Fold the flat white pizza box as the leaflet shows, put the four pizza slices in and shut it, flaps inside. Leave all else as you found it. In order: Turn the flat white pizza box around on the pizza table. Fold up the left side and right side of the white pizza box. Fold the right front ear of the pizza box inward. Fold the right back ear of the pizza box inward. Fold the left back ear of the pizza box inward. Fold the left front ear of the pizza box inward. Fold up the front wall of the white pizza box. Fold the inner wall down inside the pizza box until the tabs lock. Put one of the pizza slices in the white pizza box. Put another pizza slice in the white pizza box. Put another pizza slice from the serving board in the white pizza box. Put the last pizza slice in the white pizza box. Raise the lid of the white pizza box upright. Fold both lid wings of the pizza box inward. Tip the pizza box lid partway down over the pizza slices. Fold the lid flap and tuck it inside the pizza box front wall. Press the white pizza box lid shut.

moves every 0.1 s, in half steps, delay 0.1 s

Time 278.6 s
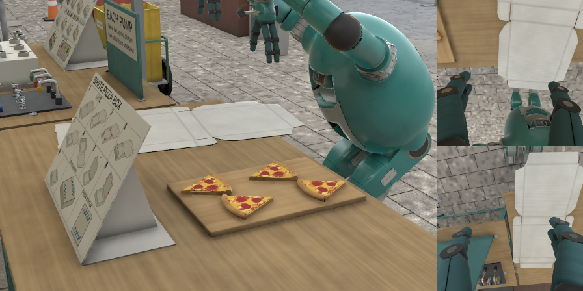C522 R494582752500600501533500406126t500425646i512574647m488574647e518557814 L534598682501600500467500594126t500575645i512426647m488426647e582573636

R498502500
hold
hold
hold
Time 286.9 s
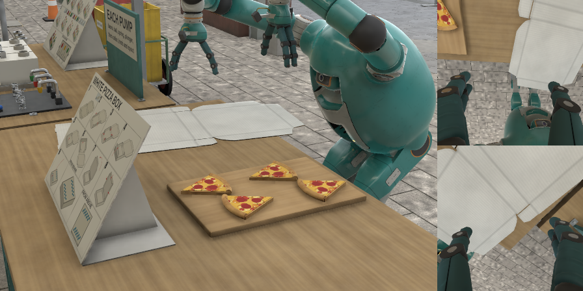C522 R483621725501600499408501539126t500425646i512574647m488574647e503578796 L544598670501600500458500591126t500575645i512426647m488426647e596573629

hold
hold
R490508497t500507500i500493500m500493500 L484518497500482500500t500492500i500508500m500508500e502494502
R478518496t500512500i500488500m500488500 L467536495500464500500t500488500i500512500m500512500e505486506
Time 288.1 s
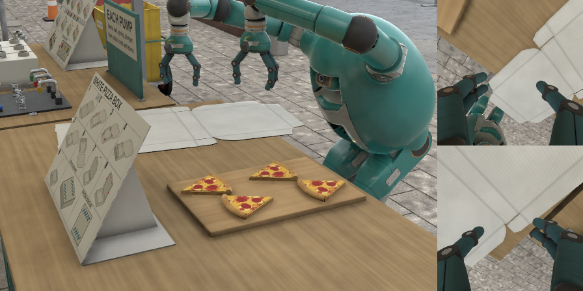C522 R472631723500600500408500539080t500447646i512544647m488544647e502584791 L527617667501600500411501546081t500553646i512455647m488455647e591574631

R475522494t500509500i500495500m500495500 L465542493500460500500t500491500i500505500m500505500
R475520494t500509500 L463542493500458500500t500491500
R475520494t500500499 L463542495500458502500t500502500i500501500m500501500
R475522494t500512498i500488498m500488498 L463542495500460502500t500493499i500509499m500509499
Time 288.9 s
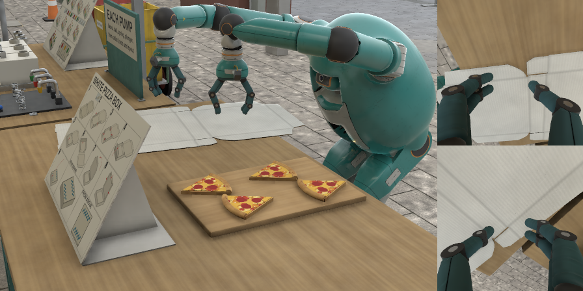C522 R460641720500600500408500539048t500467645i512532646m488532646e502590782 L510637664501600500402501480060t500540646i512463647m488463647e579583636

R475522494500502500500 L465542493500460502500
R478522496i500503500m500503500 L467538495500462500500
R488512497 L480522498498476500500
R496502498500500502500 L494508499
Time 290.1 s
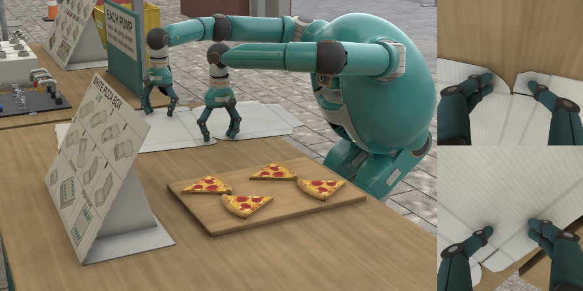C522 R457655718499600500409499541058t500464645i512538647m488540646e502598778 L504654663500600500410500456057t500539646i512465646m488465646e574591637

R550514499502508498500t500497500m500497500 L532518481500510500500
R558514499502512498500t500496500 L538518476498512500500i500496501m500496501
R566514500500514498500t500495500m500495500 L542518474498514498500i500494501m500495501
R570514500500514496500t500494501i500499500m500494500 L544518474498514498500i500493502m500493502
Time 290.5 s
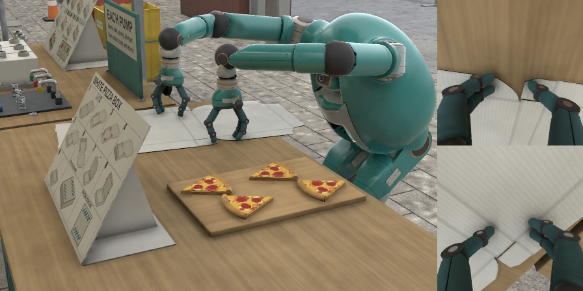C522 R468655719498600500412499548059t500464645i512539647m488541646e500596787 L510655660499600501407500463058t500540646i512463646m488467645e580591632

R576514499500514496500t500494501 L546516474498514498500i500498500m500492502
R582514499500514496500t500495501i500498500m500493501 L550516473498516498500i500501500m500489503
R584514498502516496500t500495501e498490518 L552516473498518498500m500487503
R588514498502516496500e501490512 L550512473498518500500m500493501
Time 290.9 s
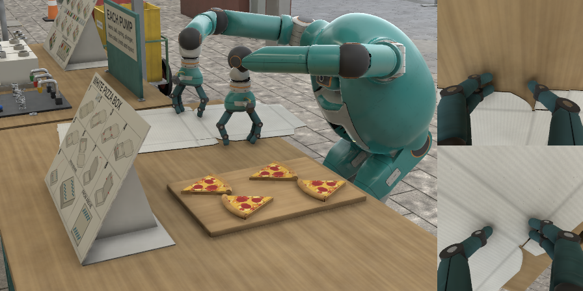C522 R485655718498600500418499557061t500461645i512538647m488540647e500594792 L520655655500600501404500474057t500539646i512464646m488465646e589590626

R588514498500518496500t500499500m500496500e501490512 L548512476498518500500m500492501
R585514502500518496500t500505500i500496500m500495500e501494506 L544512480498518500500i500497501
R581516505500518496500t500510498i500493499m500492499 L539512484498518500500m500492501
R575514505500518496500t500511498i500492499m500489499 L533512487498518500500i500496501
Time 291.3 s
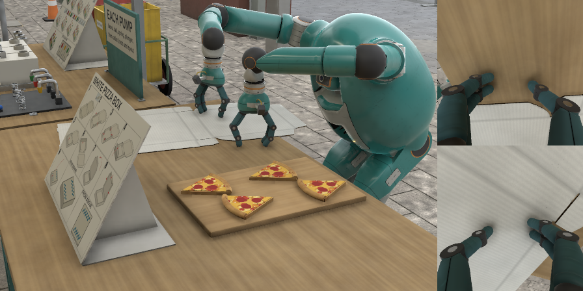C522 R502655719498600500426499567054t500466645i512535646m488540646e500591794 L529655651500600500401500486057t500539646i512465646m488464646e597590622

R569514506500516496500t500504500i500496500m500491500 L527512487500518500500i500495501m500492501e527496489
R563514506500516496500t500498501i500501500m500495501 L523512490500516500500i500494501m500492501e521496492
R557514509500516496500t500495501m500498501 L520512494498516500500
R549514512500514496500t500494501i500503501m500499501 L516514499498514500500i500494501
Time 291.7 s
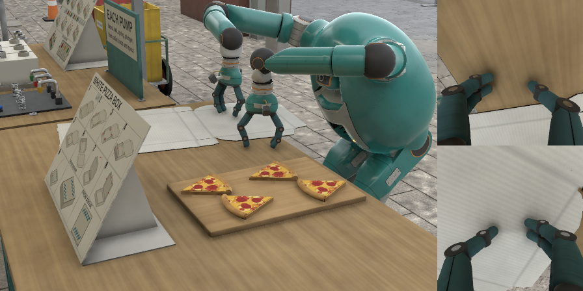C522 R513655720498600500433499575046t500471644i512532646m488536645e500589793 L533655650500600500400500496059t500539646i512465646m488462646e601589621

R531514507t500494501i500503501m500500501 L512514499500508500500i500494501
Rt500495501 Li500493501
R506514503500502496500t500495501m500500501
Rm500500501 Li500492501
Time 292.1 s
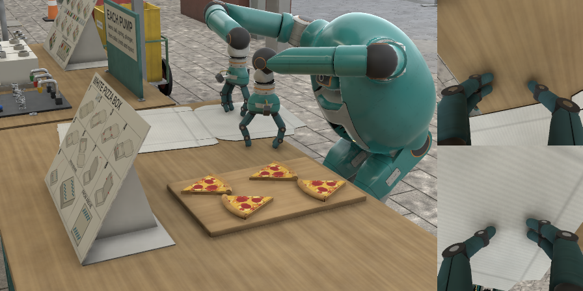C522 R518655721498600500437499578052t500466645i512535646m488536646e501589793 L534655650500600500400500501059t500539646i512464646m488462646e602589621

R504512502t500496501i500503501m500501501 L506512497t500504500i500488501m500490501
R504500502t500488503i500511503m500509503 L506502497t500512500i500477500m500479500
R502486502t500472503i500524503m500525503 L506490497t500520500i500467498m500468498
R494474501500500498500t500464500i500536500m500534500 L502480498t500524500i500461494m500464495
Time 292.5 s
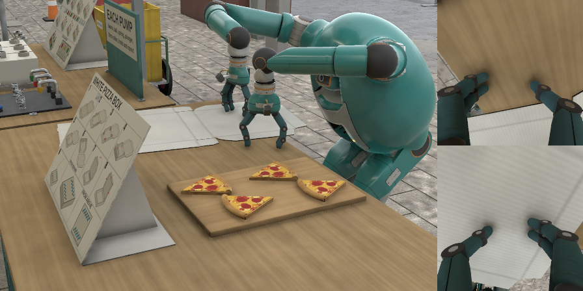C522 R518654721499600500437499578066t500458647i512541648m488542648e501589793 L534655650501600500400501501080t500546646i512450647m488449647e602589621

R482468500500498498500t500475498m500526498 L496472502t500523500i500478498m500479498
R462478497500494500500t500486497i500516497m500515497 L481476510t500516500i500493501m500493501
R441488495498492500500t500494498 L467482517i500504503m500503503
R431494494500492500500 L458490522t500504499m500504502
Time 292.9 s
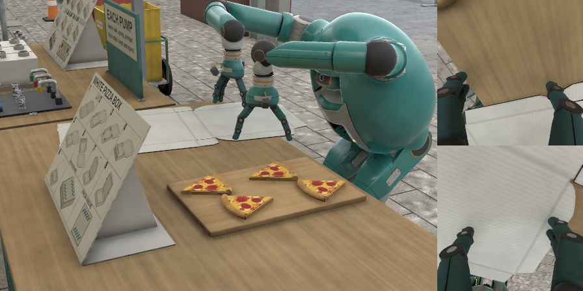C522 R513649721500600500435500576126t500427646i512573647m488572647e501587794 L532650651500600500400500501126t500573646i512422645m488422645e601588621

R431496494500490500500t500499500m500501500 L454494522500498500500
R433498494500490502500 L452496522
R433498494500490502500 L452498524
R435496494500490500500 L452498524500498500500e451496531
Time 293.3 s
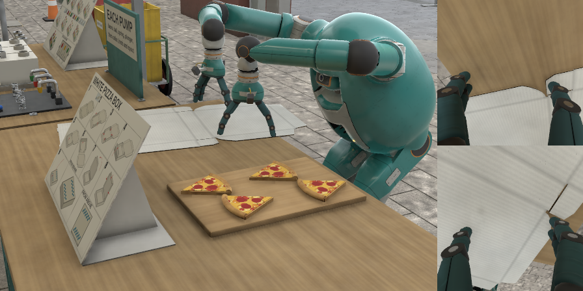C522 R495648719500600500429500570126t500425646i512574647m488574647e500589794 L520648657500600500400500501126t500575645i512426646m488426647e589588627

R433496494500490500500 L450496525
R433498494500492502500 L450496525
R433498494500492502500e502502478 L452498524
R433498494500490502500e504500474 L454498524500498500500
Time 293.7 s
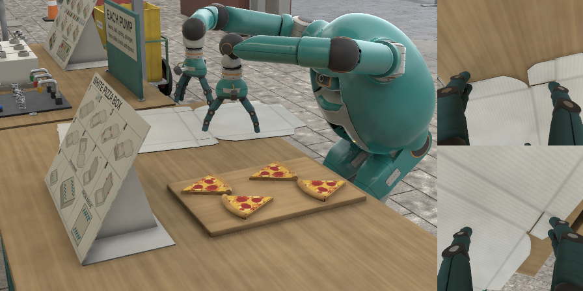C522 R483647717500600500425500566126t500425646i512574647m488574647e500591791 L510648662500600500400500500126t500575645i512426646m488426647e581588632

R433496494500490502500 L454498522
R433496494500492500500 L452498522
R433494494500492500500 L452496524
R433498494500490502500 L452498524
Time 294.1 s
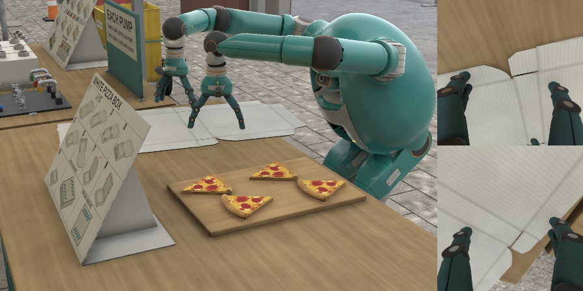C522 R467646716501600500420500560126t500425646i512574647m488574647e502592784 L500647667500600500400500499126t500575645i512426646m488426647e571589641

R439498494500490502500 L456498522500498502500
R462498497 L473498514
hold
L500500500498500500500
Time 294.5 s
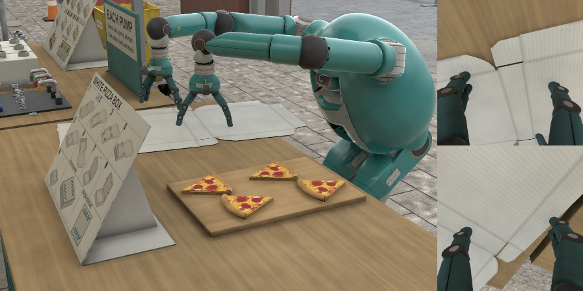C522 R457646715501600500417500556126t500425646i512574647m488574647e505594772 L492646671500600500400500498126t500575645i512426646m488426647e564590649

hold
R498506498 L498504500
R494528497 L494526499
R489550495 L492550497
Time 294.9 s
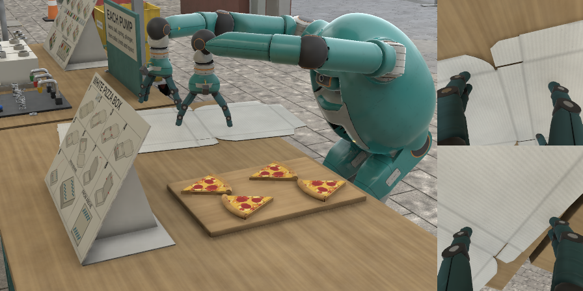C522 R457648715500600500417500556126t500425646i512574647m488574647e505595772 L492649671500600500400500498126t500575645i512426646m488426647e563591650

R492548497 L494548497
R500532500 L500532498
R516514501498502500500 L512516497500502500500
R532504501498506500500 L526510494500506500500
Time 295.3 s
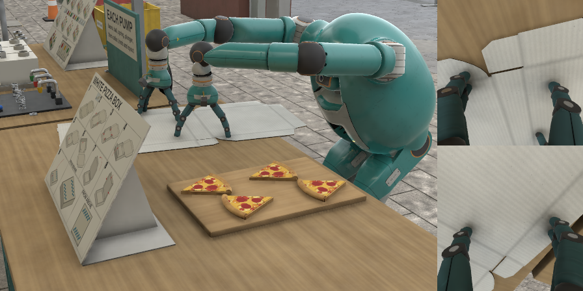C522 R457655714500600500417500556126t500425646i512574647m488574646e504598773 L492655670500600500400500499126t500576645i512426646m488426646e563594649

R546504500500510500500t500500499 L533510489500510500500
R556504499500512500500 L539510484500512502500
R560502501500512498500 L541510484500512502500
R560502501500512498500 L541510486500512500500t500498501
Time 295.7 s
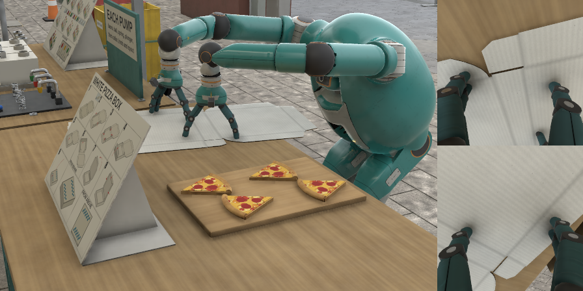C522 R468655715499600500422500563126t500425645i512574647m488575646e501597782 L499655668500600500400500506126t500576645i512425646m488425646e569593642

R552502499500510498500 L535510489500512500500
R540502500500508498500i500499500m500498501 L529510489500510502500m500501501
R524502500 L519510492i500501501
hold
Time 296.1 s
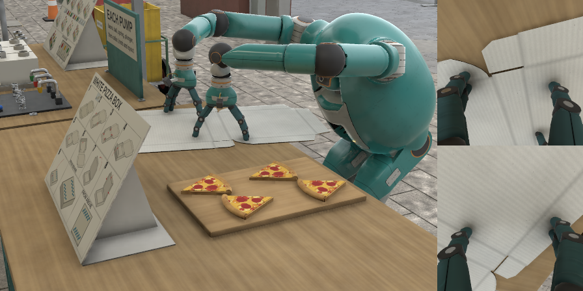C522 R477655715499600500426500567126t500425645i512575646m488575646e500596786 L505655666500600500401500512126t500576645i512425646m488425647e574593637

L504510498
Rm500497501 Lt500498501i500501500m500501500
R504502500i500498501 L506510497
R520506500500504498500 L513510493500506502500i500501500m500501500
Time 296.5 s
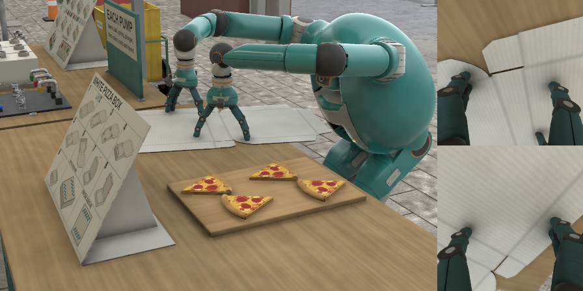C522 R477655715500600500426500567126t500425645i512575646m488575646e500596786 L505655666500600500401500512126t500576645i512426647m488426647e574593637

R538508499500510498500t500499501 L525510490500510502500
R552508497500512498500e499490510 L535510487500512502500
R560508497500512498500m500496501 L539512484500512500500
R568508498500514498500 L543512484500514500500
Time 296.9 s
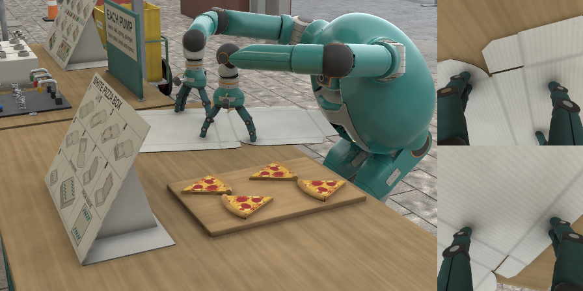C522 R486655715499600500431500572126t500424646i512574646m488575646e500594788 L511655664500600500402500519126t500575646i512426646m488426646e578592634

R574508501502516498500 L547510486500518502500
R577508503502518498500t500501500 L545510488500520502500e540492474
R577508505500520498500t500501500m500497502 L541512492500520500500t500498501
R571508508500520498500t500502499i500498501 L536512495500520500500
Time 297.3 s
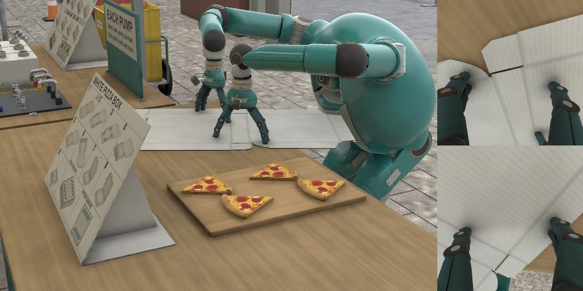C522 R501655715499600500440500580126t500424646i512574646m488574646e500592790 L520655662500600499405500530126t500575646i512426646m488426646e585591629

R563508508500518498500 L530510495502520500500
R555510509500516496500 L524510500502520500500t500498500i500502501
R545508510500514496500i500497501m500495502 L520512502500516500500
R529508507500510496500 L514512501500510500500
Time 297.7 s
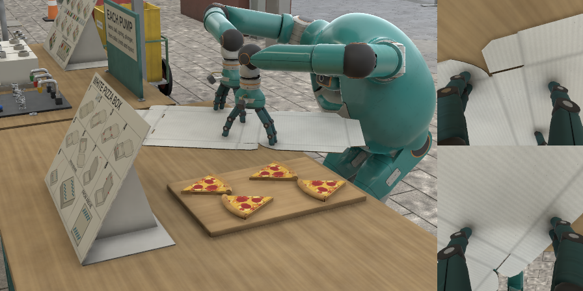C522 R515655718499600500452499588126t500425645i512575646m488576646e501590791 L526655662500600499410501544126t500575645i512426647m488426646e590590626

Rt500501501i500496502m500494502
L504510498
Rm500494502 Lt500497501
R502506500t500501501 L504506498
R500488500i500496501 L504490498502504502500
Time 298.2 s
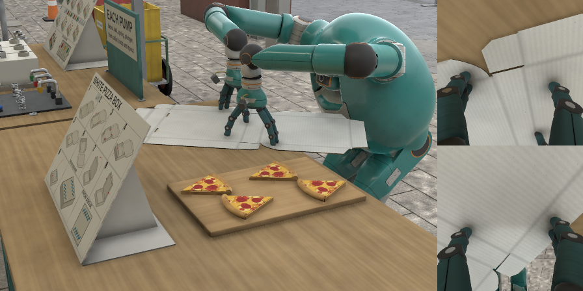C522 R516655718499600501453499588126t500425645i512575647m488575646e501590791 L526655662501600500411501545126t500575645i512426647m488427647e590590626

R496470496500500498500 L506472499502508502500
R468466485500498500500i500499500m500499500e505480493 L510466503502518504500t500500501i500499500
R441474471502496502500i500502499m500503499 L515476507502530504500t500502500m500499500
R420486463504494504500t500499500i500503499m500504499 L517488507502536504500
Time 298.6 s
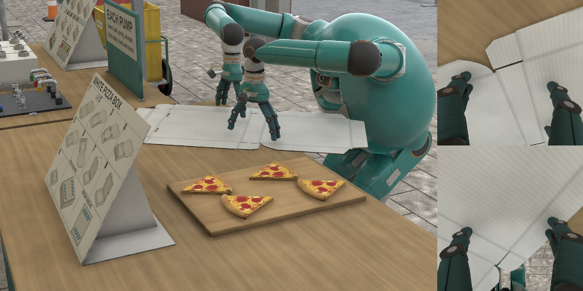C522 R512650716500600501452499588126t500425646i512571648m488570648e501588790 L528650663499600501416499554126t500574646i512426647m488427647e593588625

R412494456504492504500 L517494507502538502500
R410498456504492504500 L517496509502538502500
R410498458506492503500 L517496509504536504500
R410496458507492505500 L517500507504536504500
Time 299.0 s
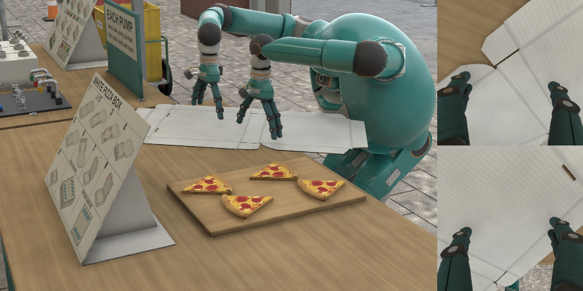C522 R490648705498600506447494584126t500424646i512574647m488574647e504590776 L532648665497600504437495578126t500575646i512426647m488426647e597589623

R414498458505492506500 L516502505502534502500e514498495
R439516469502494504500 L514514505502528502500e508500497
R465534485 L511530505502522502500
R483538493 L506536503500514500500
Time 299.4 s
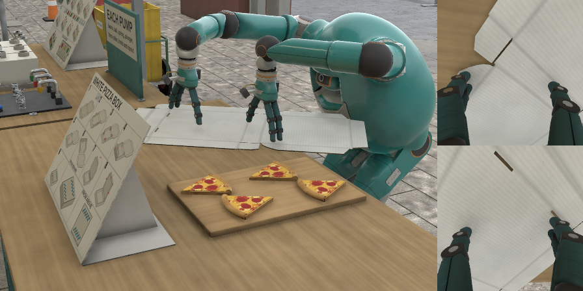C522 R476651699496600508443491582126t500424646i512574647m488574647e509594763 L535651666497600507456493590126t500575646i512426647m488426647e600590621

R496530498500500502500 L502530502
R511516509500504502500 L506518503500504500500
R524512524502510502500t500501500 L512514505502510500500
R535512535502512500500 L517512507504512500500m500503501
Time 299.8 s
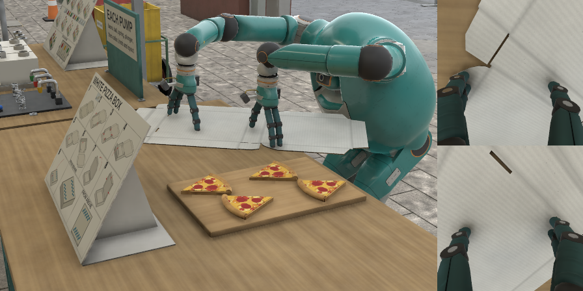C522 R478654701495600507447492584126t500422645i512574647m488574647e507595767 L537654667497600505462495592126t500575646i512423646m488423646e599591621

R540510541504512500500t500504501 L519512510504514500500i500504501
R543508548504516500500 L519510514504516502500m500505502
R545508554504518500500t500505502 L518510518506518501500i500506502m500506502
R546508562506518499500t500506503 L514510523506518499500m500507503
